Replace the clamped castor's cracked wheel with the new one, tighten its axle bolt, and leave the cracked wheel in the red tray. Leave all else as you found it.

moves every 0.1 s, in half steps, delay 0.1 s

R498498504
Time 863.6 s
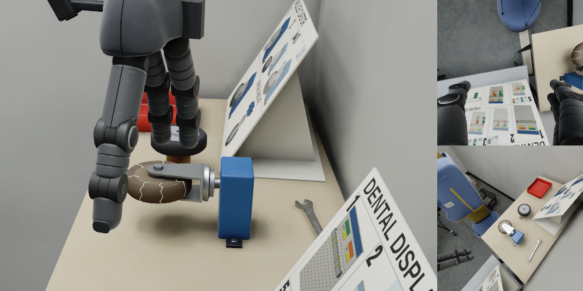C523 R489556382500600500523500597152t500408677i515590678m485590678e394460321

B500505504
B501519515
B502533526
R503498513 B502542533
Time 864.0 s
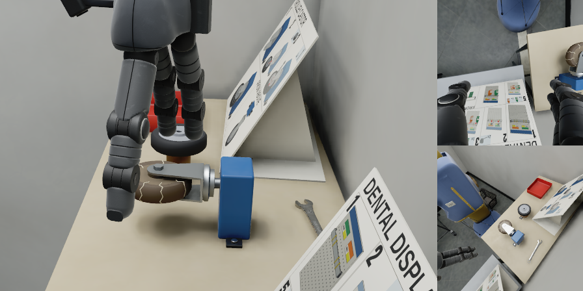C523 R492556391500600501521499598152t500408677i515590678m485590678e398460326

B502542533
B502532526
B501516514
hold
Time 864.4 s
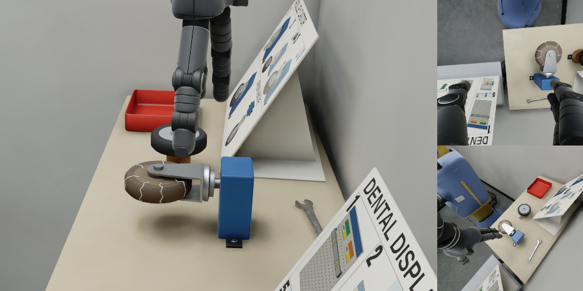C523 R500556422500600499512501599152t500408677i515590678m485590678e412460348

B500502501
B500503501
B500503502
B500504503
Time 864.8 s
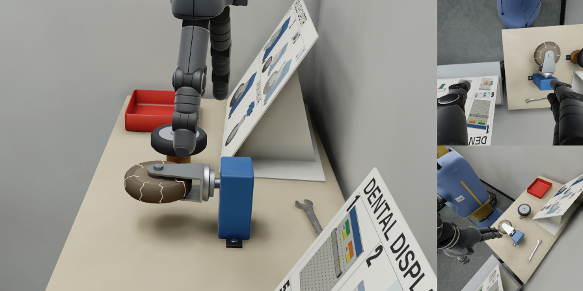C523 R500556422500600500512500599152t500408677i515590678m485590678e413460350

B501505504
B501505504
B500506505
B500507506
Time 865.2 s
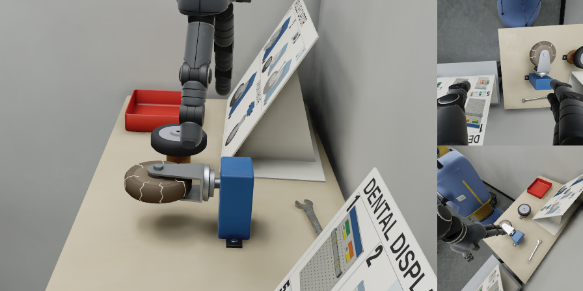C523 R501557427500600500510500599152t500408677i515590678m485590678e415460354

B501508506
B501508507
B500509507
B500510508
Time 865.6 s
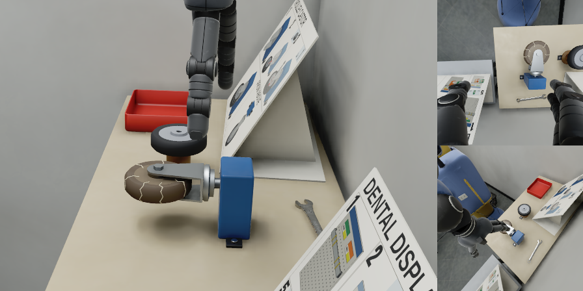C523 R502557434500600500508500600152t500408677i515590678m485590678e417460359

B501510508
B501510508
B501511508
B501511509
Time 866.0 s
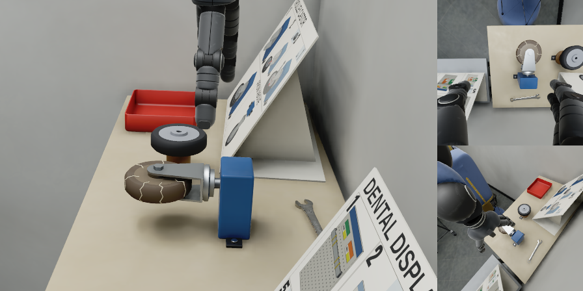C523 R504557442500600500506500600152t500408677i515590678m485590678e420460365

B501511509
B500511508
B500511508
B501510509
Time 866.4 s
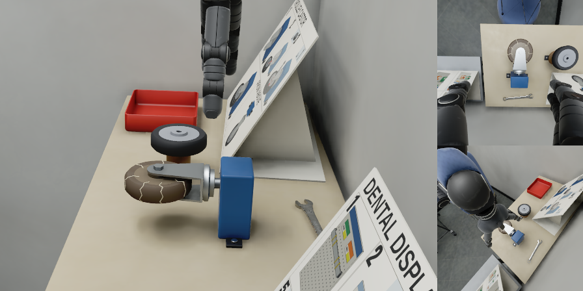C523 R505557451500600500504500600152t500408677i515590678m485590678e424460372

B501510509
B501510508
B501510507
B500509507
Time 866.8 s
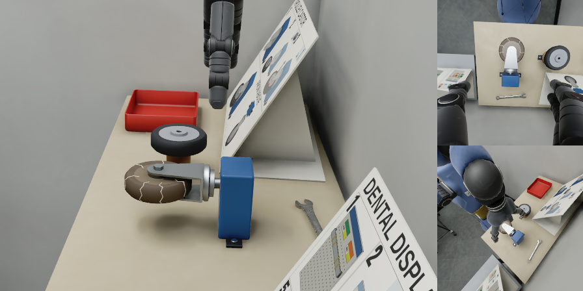C523 R506557460500600500501500600152t500408677i515590678m485590678e427460379

B500508507
B501508507
B501508506
B500507505
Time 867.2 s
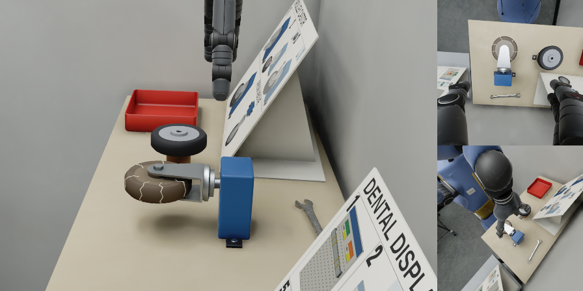C523 R506556467500600500499500600152t500408677i515590678m485590678e429460384

B500506504
B500505504
B500504503
B501503503
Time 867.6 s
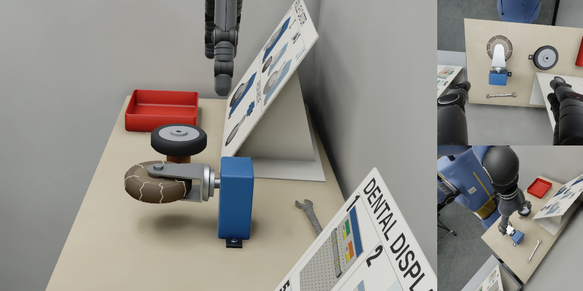C523 R506556472500600500498500600152t500408677i515590678m485590678e430460388

hold
B500501501
hold
hold
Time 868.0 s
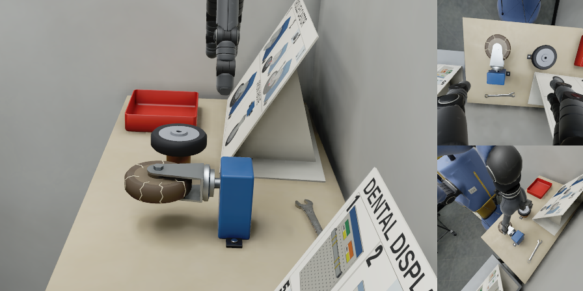C523 R507557473500600500497500600152t500408677i515590678m485590678e431460390

hold
hold
hold
hold
hold
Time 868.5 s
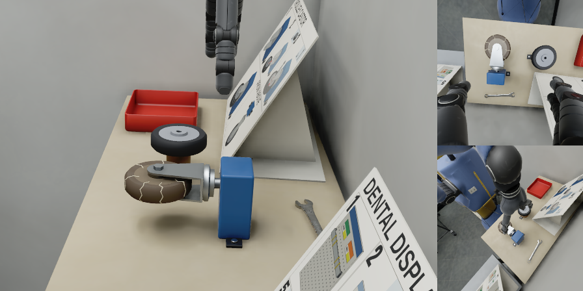C523 R507556473500600500497500600152t500408677i515590678m485590678e431460390

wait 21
R500502503t500507500i500494500m500494500
R504506502502498499500t500512500i500488500m500488500
R510512503502494499500t500511500i500489500m500489500
R512516503502492499500t500509499i500490499m500490499
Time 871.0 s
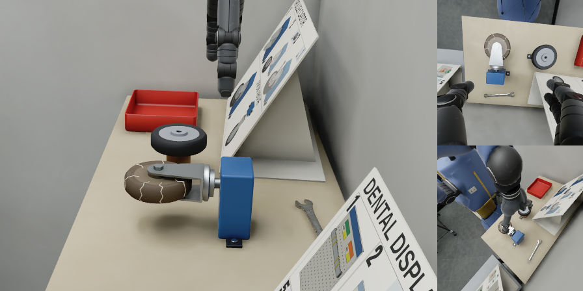C523 R507557473500600501497499600146t500415677i515584679m485584679e432460389

R515520503503492498500t500507500i500489500m500489500
R515522503504492499500t500506500i500489500m500489500
R517522502504494499500t500506500i500488500m500488500
R518522504503492498500t500507500i500489500m500489500
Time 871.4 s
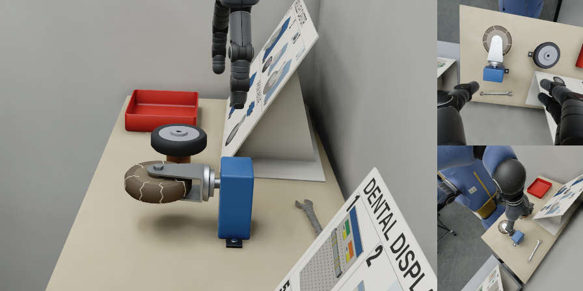C523 R511563474500600503490497599119t500427677i515568678m485568678e435463388

R516522505503492498500t500507500i500489500m500489500
R515522503503492498500t500508500i500488500m500488500
R517522502503492498500t500508500i500488500m500488500e514516489
R515522503504492499500t500509499i500488496m500488496e514516492
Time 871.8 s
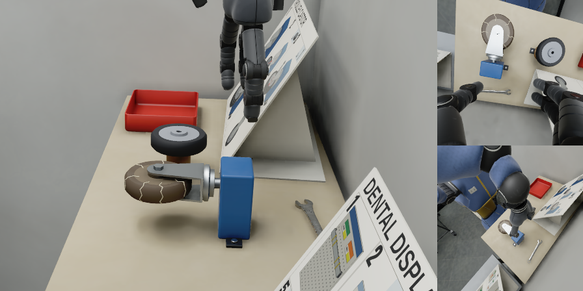C523 R516568474501600505484495599096t500435677i515554678m485554678e439467387

R515522503504492499500t500509500i500488490m500488490
R518522504503492498500t500509500i500487484m500487484
R517522502503492498500t500509500i500489486m500489486
R517522502504492499500t500511494i500490492m500490492
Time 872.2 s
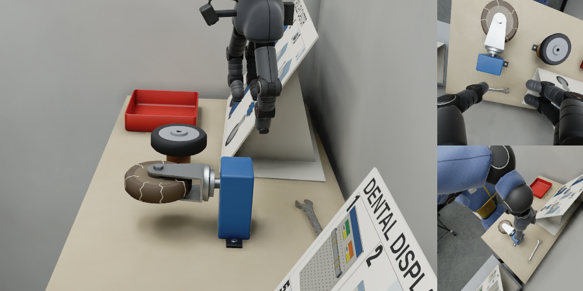C523 R520573474502600508478493597068t500446677i515536665m485536665e442470386

R517522502506492498500t500512489i500490497m500490497
R517522502505494496500t500512484i500494499m500494499
R517520502503492498500t500512487i500494499m500494499
R516522505504492499500t500510493i500495500m500495500
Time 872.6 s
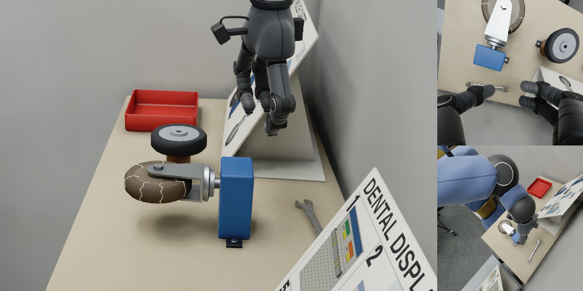C523 R524579474502599511472490596042t500462663i515527660m485527660e445474384

R516522505504492499500t500507498
R517522502504492499500t500505500e514516499
R517522502504492499500t500505500e516514501
R515522503503492498500t500504499i500499499m500499499e519518498
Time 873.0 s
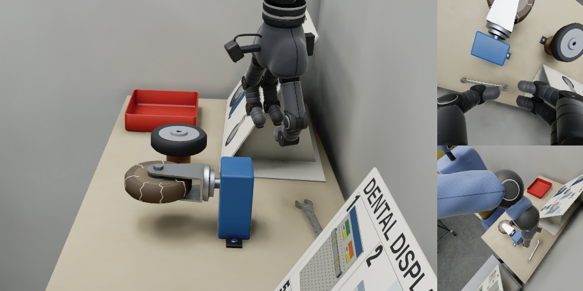C523 R528584475501599515466487593028t500471659i515522660m485522660e448477383

R517522502503492498500t500506498i500496498m500496498
R518522504504492499500t500501500i500499500m500499500
R518520504504492499500t500504499i500496499m500496499
R517522502504494499500t500500501i500502501m500502501
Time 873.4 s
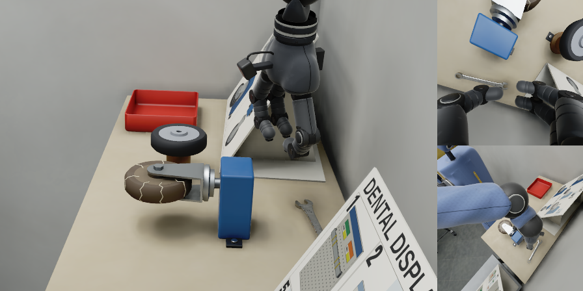C523 R532590475500598517461484591022t500476658i515520659m485520659e452481383

R517520502504492499500
R517522502504492499500
R518522504503492498500
R518522504503492498500e523532497
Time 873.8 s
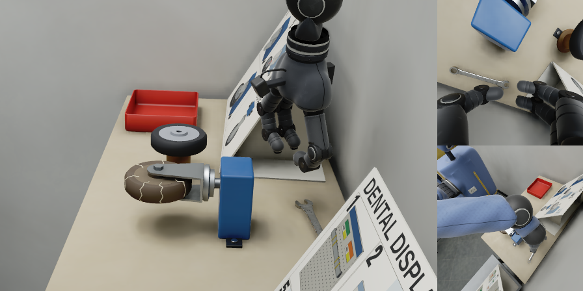C523 R537595475499598520456482588023t500477658i515522660m485522660e455485383

R516520505503492500500e528542491
R517522502503492500500
R517522502504492499500
R515522503504492499500
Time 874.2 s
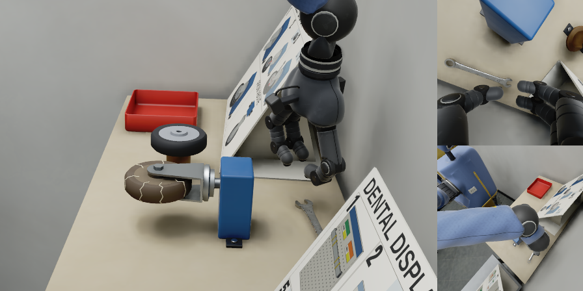C523 R541600476498597522450480584023t500477658i515522660m485522660e460491382

R517522502504494499500
R518522504503492500500
R517522502503492500500
R515518503504494499500
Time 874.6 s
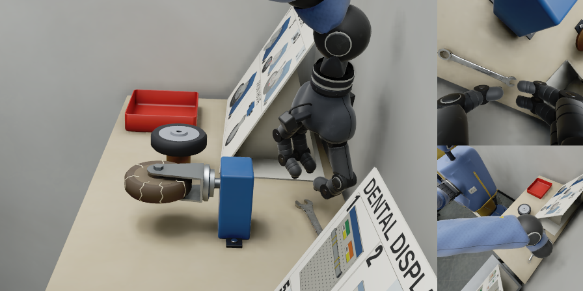C523 R545605476496597525445477580023t500477658i515522660m485522660e463495382

R511514501502496499500
R506508501502496499500
hold
hold
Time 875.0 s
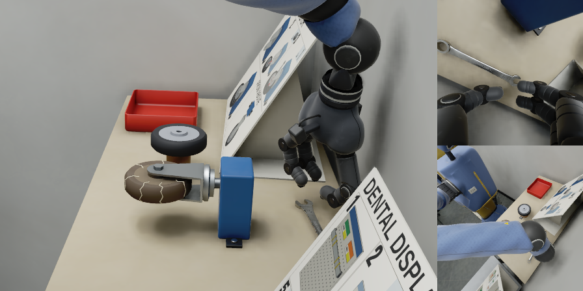C523 R547609476496596527443476578023t500477658i515522660m485522660e465498383

hold
R500498503
hold
hold
hold
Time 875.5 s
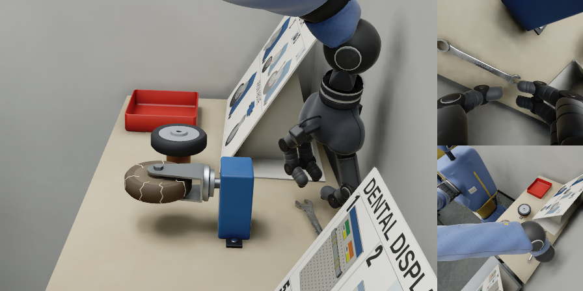C523 R547609476496596527442476578023t500477658i515522660m485522660e465499383

hold
hold
R497496502
R495494504
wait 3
R498510501
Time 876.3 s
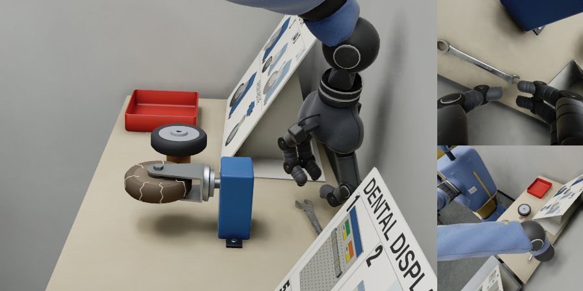C523 R547608477496596527442476578023t500477658i515522660m485522660e465498383

R498524501
R498534501498500501500
R497534502
R497526502
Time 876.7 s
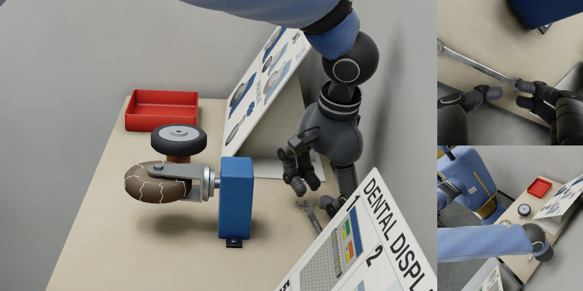C523 R547614476495596526443476578023t500477658i515522660m485522660e467501383

R497514502e505508504
hold
R497502502
hold
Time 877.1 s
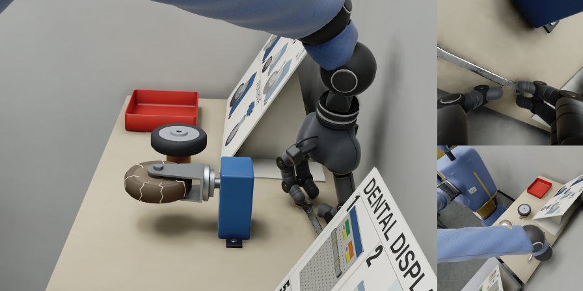C523 R547617477496596526442476578023t500477658i515522660m485522660e467502383

hold
R494500502t500500501
R488498501
R482498499
R474498499
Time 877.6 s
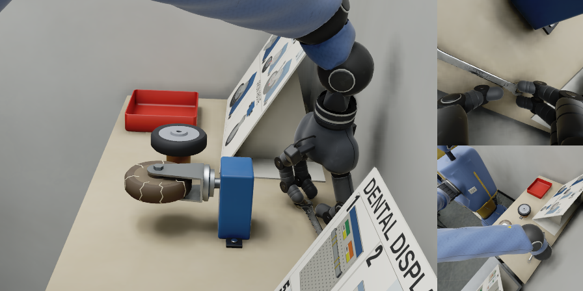C523 R546617476496597526442477578022t500477659i515522660m485522660e467502383

R472498499
R470498498
R473496498
R476494498
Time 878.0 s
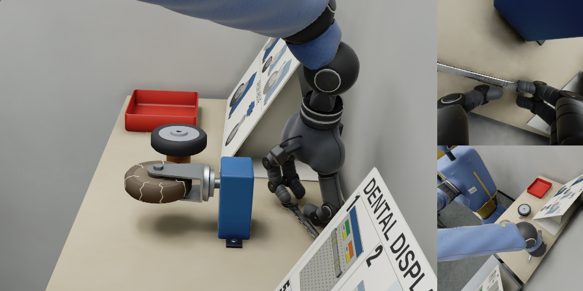C523 R541617476496596526442476578022t500477659i515522660m485522660e465501379

R484480499
R493468500
R498464501
R498468501
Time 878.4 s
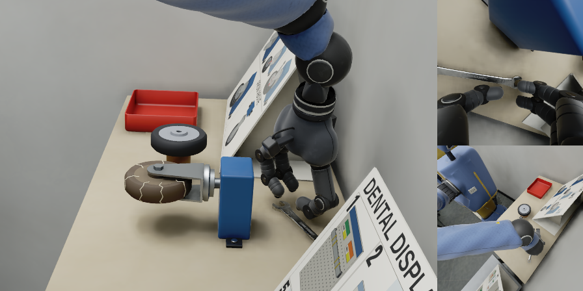C523 R538613475496596526443476578023t500477659i515522660m485522660e463500377

R500480503e496490505
hold
hold
R498498501
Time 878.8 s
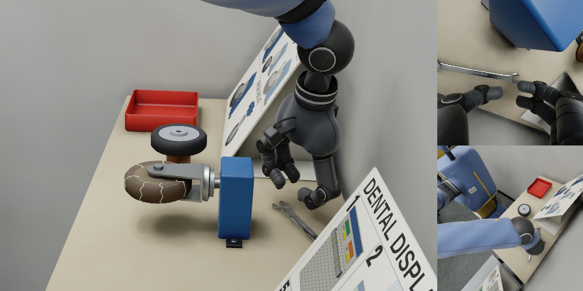C523 R538610475495596526443476578023t500477659i515522660m485522660e462497378

hold
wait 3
R499482498497488500500t500499499i500501500m500501500
R500462493496474498500
R503432488493452498500t500499500
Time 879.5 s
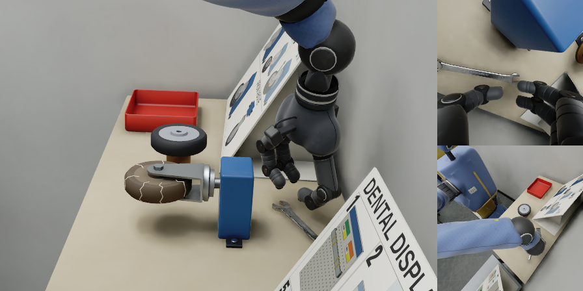C523 R538609475494597526440476576023t500477659i515522660m485522660e462496379

R504412482489434496500e474418591
R496406478486424495500e459404607
R486414473487418493500e448406603
R482438461488416491500e447418586
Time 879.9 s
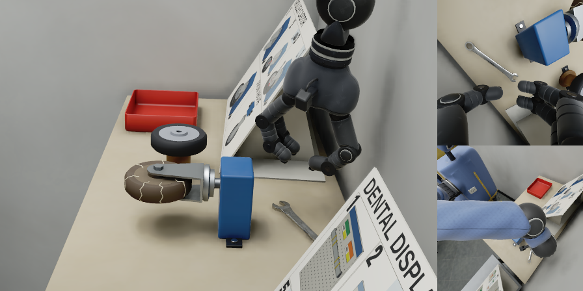C523 R539592471488598516412482544025t500476659i515523660m485523660e455480394

R488464451490416490500e454438565
R511492446491420489500e484476538
R534516446493430490500e517514509
R538550461495450494500e547548479
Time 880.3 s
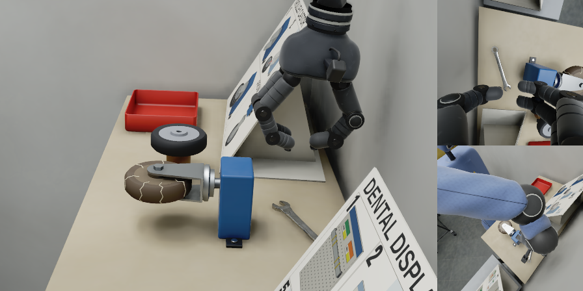C523 R538584461490600502401491486025t500476659i515523660m485523660e445467406

R529578478498468494500e561574455
R511596491e569592442
R500596500498496497500e568602440
R497576502e555588453
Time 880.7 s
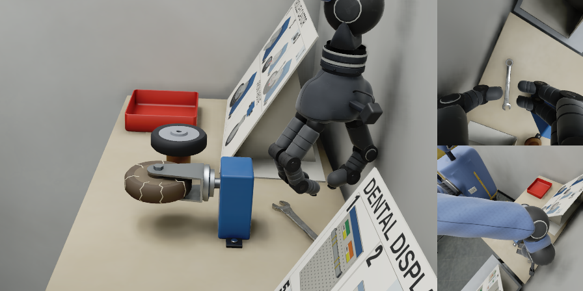C523 R544600454494600499409494460025t500476659i515523660m485523660e456480397

R497548502e537566469
R497520502e521536484
hold
hold
